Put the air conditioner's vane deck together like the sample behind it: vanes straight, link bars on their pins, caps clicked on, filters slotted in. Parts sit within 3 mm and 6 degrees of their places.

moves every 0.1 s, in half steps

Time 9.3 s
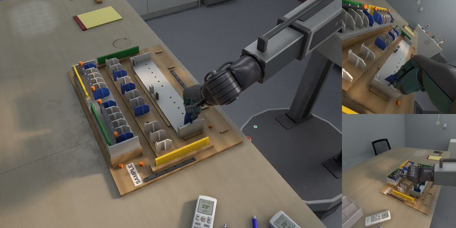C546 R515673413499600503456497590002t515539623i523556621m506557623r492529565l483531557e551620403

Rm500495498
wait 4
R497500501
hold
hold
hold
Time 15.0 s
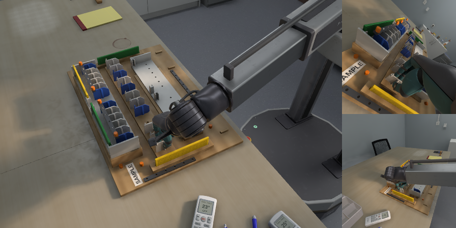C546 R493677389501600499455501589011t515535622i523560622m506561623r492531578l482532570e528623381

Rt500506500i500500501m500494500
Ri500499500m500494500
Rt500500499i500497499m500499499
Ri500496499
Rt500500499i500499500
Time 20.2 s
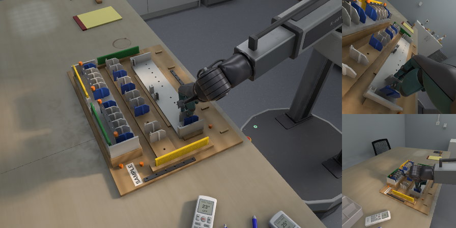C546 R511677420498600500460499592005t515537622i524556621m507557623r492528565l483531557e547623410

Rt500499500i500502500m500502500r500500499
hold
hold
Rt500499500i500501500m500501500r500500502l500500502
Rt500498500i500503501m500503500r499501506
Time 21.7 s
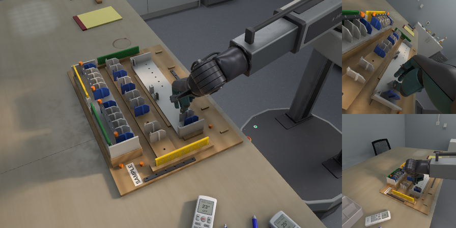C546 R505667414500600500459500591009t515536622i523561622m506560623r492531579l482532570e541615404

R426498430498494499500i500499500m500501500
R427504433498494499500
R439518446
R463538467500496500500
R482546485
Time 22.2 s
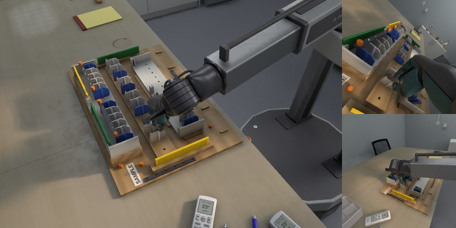C546 R489671399501600500455500589011t515535622i523560622m506560623r492531579l482532570e525618390

R495540496
R499528502
R499512502
hold
hold
R500500500t500503500i500497499m500497500
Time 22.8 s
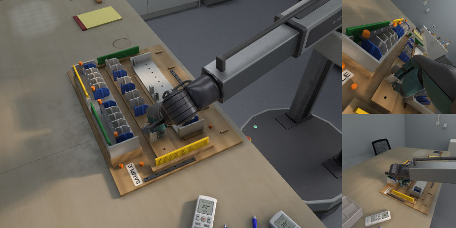C546 R488677399500600500454500589011t515535622i523560622m506560623r492531579l482532570e524624390

Rt500505500i500496499m500495500
Ri500498500m500495500
Rt500504500i500501500m500495500
Rt500499500m500500499
Ri500497499
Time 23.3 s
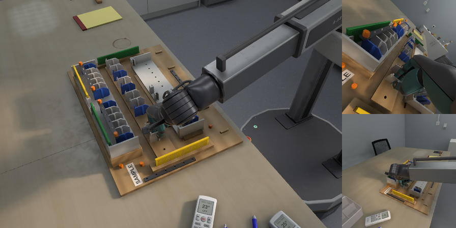C546 R488677399500600500454500589006t515537623i523558622m507557624r492531579l482532570e524624390

Ri500496499
hold
hold
Ri500497499m500501500
Rt500505499i499500500m500499500r500500499
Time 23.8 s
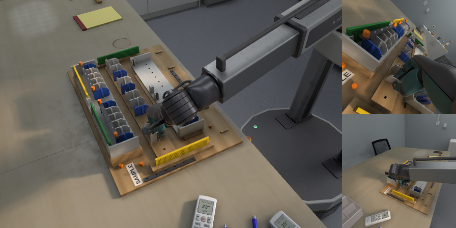C546 R488677399500600500454500589005t515536622i524554621m506558622r492531579l482532570e524624390

Rt501509497i499498500m500497499r500499497l501499498
Rr500499496l501499496
Rt500506498i500497499r500499496
R499488502i500497499r500499496l501499496
R499470502m499496498r500499496l501499496
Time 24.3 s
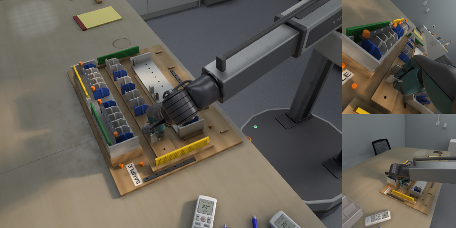C546 R488676399500600500454500589003t515538622i523554621m507558623r492530575l483531566e524623390

R502448505r500499496
R508430514r500499496l501500497
R520436533m500497499r500499496
R538462559502502501500r500500496l501500498
R553486577t500507498i499497499l500500498
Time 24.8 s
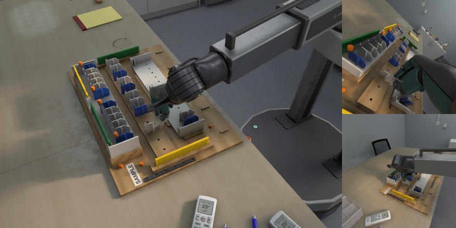C546 R493662405500600500454500589003t515538622i524554621m506557622r492529569l483531561e530611396

R557496583502502501500m500496498r500500497
R554504579t501508497m500495498r500500497l500501499
R552512574504502501500i499496499r500500496l501500498
R540524559
R523540536r500500497
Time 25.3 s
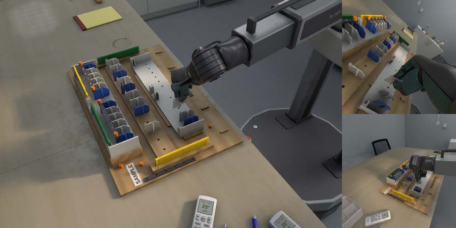C546 R507664425498600501456498590002t515538622i523554621m507557622r492529565l483531557e544613414

R507548515
R500542504
R500526500
R498510499
hold
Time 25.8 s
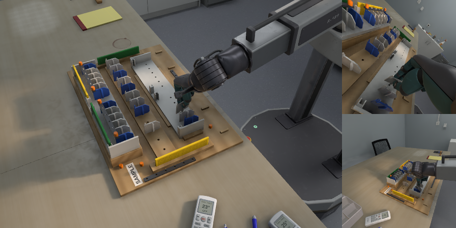C546 R508673427499600502456498590002t515538622i523553621m507557622r492529565l483530557e545620415

hold
R499500502499512497500
R499500502495524496500
R497502501492530497500
R497502503494528498500
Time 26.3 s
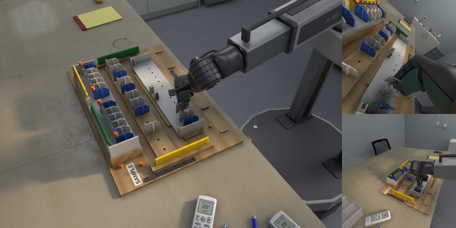C546 R508673427500600499469501595002t515538622i523553621m507557622r492529565l483530557e542619414

R497500503496518499500
hold
hold
hold
hold
R500504500
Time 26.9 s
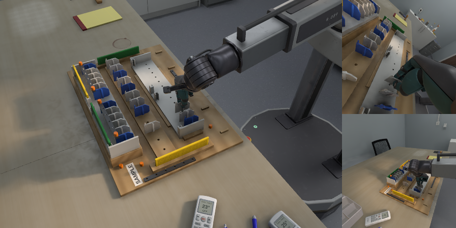C546 R508673427501600497476503597002t515538622i523553621m507557622r492529565l483530557e539619414

R500506500502500501500
R498508499
R498510499t500508497i500498499r499500498
R499512502
R499512502
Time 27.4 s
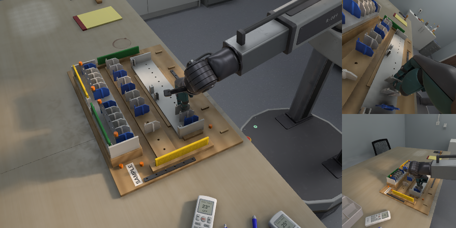C546 R508676427500600498476502597002t515538622i523553621m507557622r492528564l483530557e539621414

R497510503
R497508503
hold
hold
Rt500506498m499496499
Rt500502500i500499500m500499500r500500499l500501500
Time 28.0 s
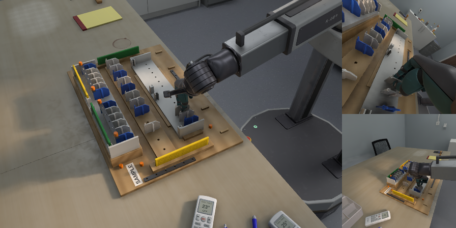C546 R508677427500600498476502597002t515538622i523553621m507557623r492528564l483530557e539622414

Rt500499500i500501500m500501500r500500501l501500500
Rr500500501l500499500
Rt500500499i500501500r500500499l500499500
Rt500499500i500501501m500501500r500500499
Rt500497500i500503501m500503500
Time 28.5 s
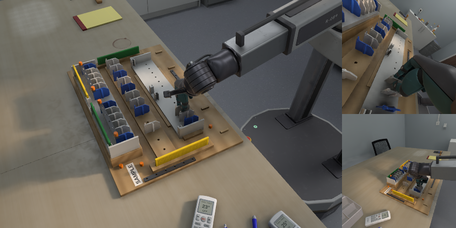C546 R508677427500600498476502597005t515536622i523555621m507558623r492528565l483530556e539622414

hold
Rt500499500i500504501r500500503l501500504
Ri500503501m500499500r499501506l500501508
Rm500499500
Rr499503506
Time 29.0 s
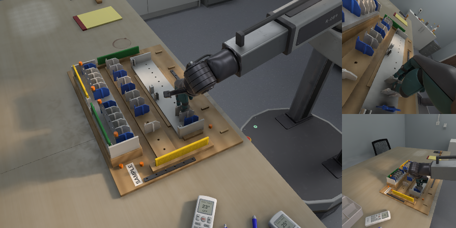C546 R508677427500600498476502597011t515534622i523560622m507560623r492529571l482530562e539622414

Ri500501500r500502505l500502507
Rr500501503
Rr500501503l500501505
R497496501r500500502
R497478501
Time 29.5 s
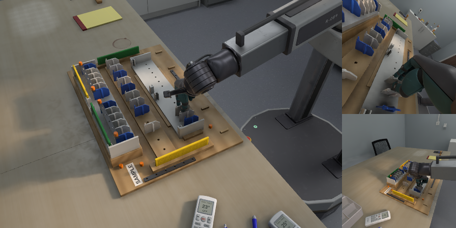C546 R508677427500600498476502597011t515534622i523560622m507560623r491532577l482532569e539622414

R494460498500498500500
R475456482500492500500
R452460463500484500500
R433478445500482500500
R423492438502482501500
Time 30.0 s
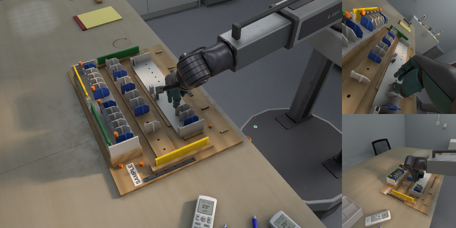C546 R499667420500600498467502595011t515534622i523560622m507560623r491531578l482532570e533614409

R422502439502482501500
R429510444500482500500
R451528461500486500500
R473544480500488500500
R490546492
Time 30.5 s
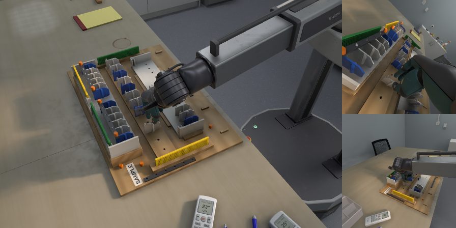C546 R484672408501600500455501589011t515534622i523560622m507560623r491531578l482532570e520619398

R496536499
R499520502
R499506502
hold
hold
Rt500504500i500497499m500497500
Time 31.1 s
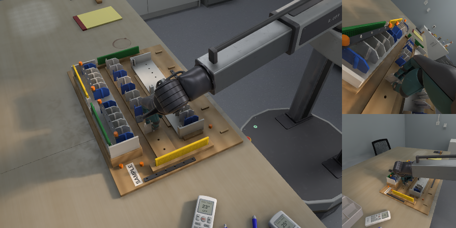C546 R484677408501600500454501589011t515535622i523560622m507560623r491531578l482532570e520624398

Rt500506500i500496499m500495500
Ri500498500
Rt500501500i500501501m500499500
Rt500500499m500500499
Ri500497499
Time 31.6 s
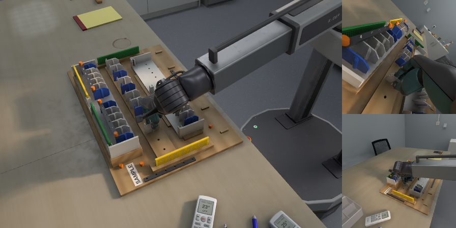C546 R484677408501600499454501589006t515537622i523559622m507558623r491531578l482532570e520623398

Ri500496499
hold
Ri500502500m499500500
Ri500499500
Ri500501500
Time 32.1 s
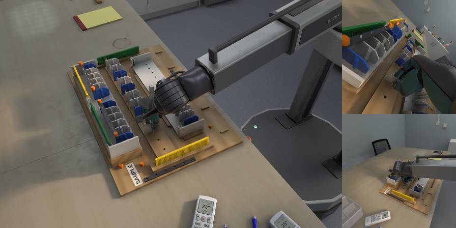C546 R484677408501600500454501589005t515537622i524556622m506558623r491531578l482532570e520624398

Ri500502501m500501500
Ri500499500
Ri500496499
hold
Ri500499500
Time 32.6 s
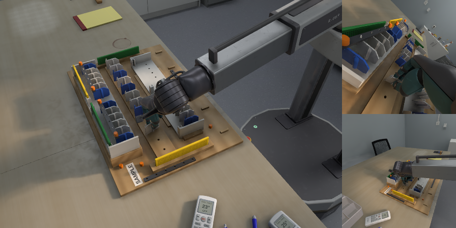C546 R484677408501600500454501589005t515537622i524555621m506559623r491531578l482532570e520624398

Rt501506498i499499500m500498499r500500499l501500500
Rt501507498m500497499r500499496l501500497
R499486502t501504499m500498500l501499496
R499464502t500504499r500499496
R507440509t501505498i500497499m500498499r500499496l501500497
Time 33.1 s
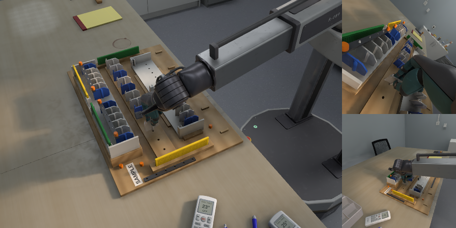C546 R484672408501600499454501589004t515538622i523555621m506558623r492530574l482531566e520621398

R521428525r500499496l501500497
R538438548502502501500t501506498m500497499r500499496l501500497
R557468572i499497499m500497499r500499496l501500497
R567492584504502501500t501507498i499496499m500496499r500499496l501500497
R570504588504502501500t501508497m500496498r500499496l501500497
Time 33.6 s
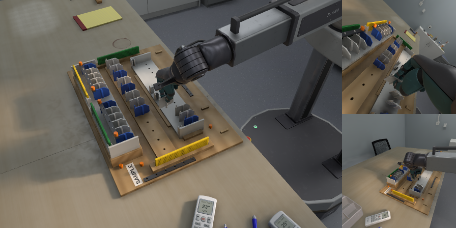C546 R497662424499600501455499589003t515539622i524555621m506558623r492529569l483531560e533611411

R559520573r500500496l501500497
R540540549502500501500r500500496
R520550527
R507546511
R499532502
